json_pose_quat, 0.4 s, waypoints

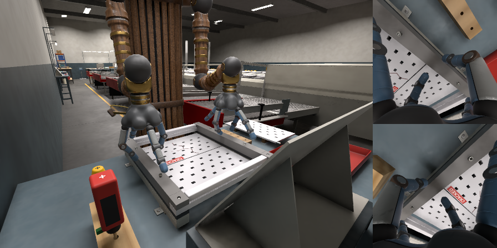R 591 -235 120, 0 0 -100, -18 98 0, 54, tips 0 -36 179, 144 0 159, 0 37 179, -143 0 160. L 518 158 119, 0 0 -100, -18 98 0, 54, tips 0 37 179, 144 0 159, 0 -37 179, -146 0 158. Base. Camera 1144 -321 420, -86 38 -33, 40 92 0
{"right": {"position": [0.591, -0.235, 0.120], "rotation": [0.002, -0.091, 0.996, 0.002], "gripper": 0.054, "thumb": [0.000, -0.036, 0.179], "index": [0.144, 0.000, 0.159], "middle": [0.000, 0.037, 0.179], "ring": [-0.143, 0.000, 0.160]}, "left": {"position": [0.518, 0.158, 0.119], "rotation": [0.001, -0.091, 0.996, 0.000], "gripper": 0.054, "thumb": [0.000, 0.037, 0.179], "index": [0.144, 0.000, 0.159], "middle": [0.000, -0.037, 0.179], "ring": [-0.146, 0.000, 0.158]}, "base": [0.000, 0.000, 0.000]}

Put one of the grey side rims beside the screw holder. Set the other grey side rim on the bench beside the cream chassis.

{"right": {"position": [0.590, -0.235, 0.087], "rotation": [0.000, -0.091, 0.996, -0.001], "gripper": 0.053, "thumb": [0.000, -0.037, 0.179], "index": [0.147, 0.000, 0.157], "middle": [0.000, 0.036, 0.179], "ring": [-0.147, 0.000, 0.156]}, "left": {"position": [0.517, 0.159, 0.086], "index": [0.147, 0.000, 0.156], "ring": [-0.146, 0.000, 0.157]}}
